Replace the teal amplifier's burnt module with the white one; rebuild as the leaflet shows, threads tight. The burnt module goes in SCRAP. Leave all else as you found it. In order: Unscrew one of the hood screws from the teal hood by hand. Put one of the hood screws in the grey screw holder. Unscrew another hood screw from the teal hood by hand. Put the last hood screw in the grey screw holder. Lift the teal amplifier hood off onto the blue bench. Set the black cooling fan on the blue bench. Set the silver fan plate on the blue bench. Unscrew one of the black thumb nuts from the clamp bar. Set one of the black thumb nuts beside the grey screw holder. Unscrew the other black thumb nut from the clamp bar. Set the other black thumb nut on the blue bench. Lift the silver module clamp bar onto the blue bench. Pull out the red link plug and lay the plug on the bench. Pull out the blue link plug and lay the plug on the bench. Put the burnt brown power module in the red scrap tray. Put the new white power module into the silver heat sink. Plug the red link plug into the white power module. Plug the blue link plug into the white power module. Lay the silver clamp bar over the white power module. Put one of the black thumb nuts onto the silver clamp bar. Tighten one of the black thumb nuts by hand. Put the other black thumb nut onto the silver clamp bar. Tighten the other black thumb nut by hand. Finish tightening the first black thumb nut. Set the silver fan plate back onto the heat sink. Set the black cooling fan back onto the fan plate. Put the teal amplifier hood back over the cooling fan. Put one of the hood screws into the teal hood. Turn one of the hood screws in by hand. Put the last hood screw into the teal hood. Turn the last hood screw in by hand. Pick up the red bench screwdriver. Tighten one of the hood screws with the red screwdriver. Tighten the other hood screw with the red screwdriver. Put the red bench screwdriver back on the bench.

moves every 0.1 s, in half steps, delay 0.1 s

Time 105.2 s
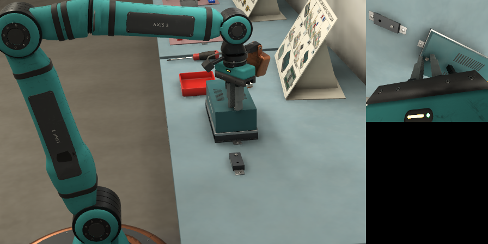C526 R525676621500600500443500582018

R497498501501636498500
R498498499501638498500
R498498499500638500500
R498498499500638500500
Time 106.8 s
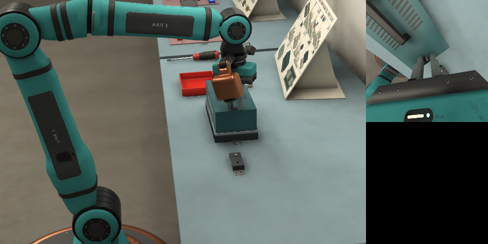C526 R525676621500600500592500461018

hold
hold
hold
R498498499500492500500
R498498499500454500500
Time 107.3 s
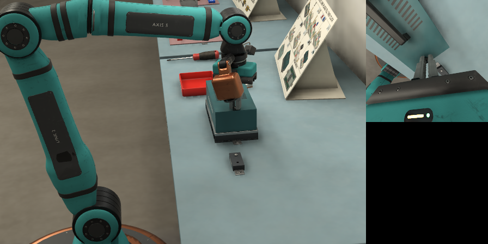C526 R525676621500600500592500461007

R498498499500410500500
R498498499500376500500
R498498499500364500500
R498498499500362500500
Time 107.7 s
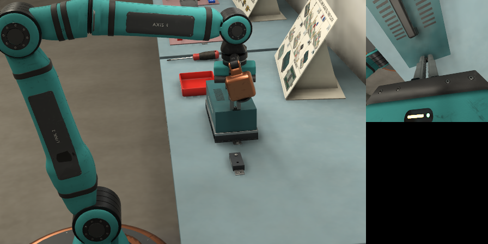C526 R525676621500600500600500502007

R498498499501362498500
R498498499501362498500
R498498499501362498500
R498498499500362500500
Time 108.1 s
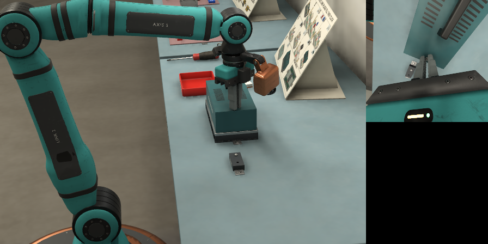C526 R525676621500600500566500575007

R498498499500364500500
R498498499500364500500
R498498499500362500500
R498498499500362500500
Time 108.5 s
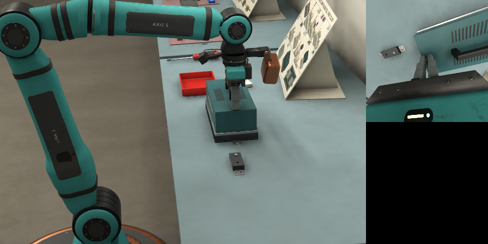C526 R525676621500600500490500599007

R498498499500362500500
R497498501500362500500
R497498501500362500500
R497498501500362500500
